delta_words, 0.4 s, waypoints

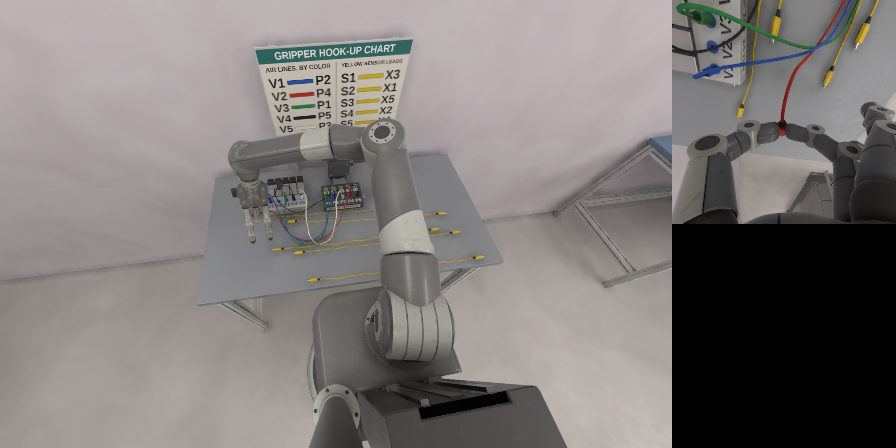R -297 773 507, -13 99 -7, 29 -2 -96, 5, tips 0 -17 158, 30 106 171, 0 11 160, -30 105 171. Base. Camera 1762, 0 86 52, 100 0 0

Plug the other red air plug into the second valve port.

R right 14 up 4 away 44 tipaway 7 ccw 4 tipright 16 close 5t500512492i500498501m500479487r500497501 B500500500
